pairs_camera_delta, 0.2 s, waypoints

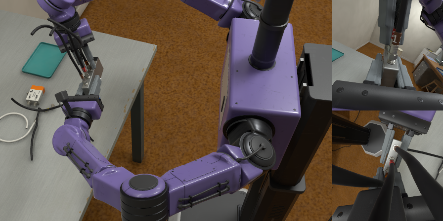R -217 -126 1242, 28 75 60, -92 39 -6, 16. L -210 -82 1263, 15 -77 62, 97 -2 -26, 24. Camera 2049, 4 -63 -78

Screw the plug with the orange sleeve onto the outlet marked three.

R: position x=+0 y=+0 z=+0 rotation rx=+0.3 ry=+0.0 rz=+0.2 | L: position x=+0 y=-1 z=+0 rotation rx=-0.1 ry=+0.1 rz=-0.1 grip=-24
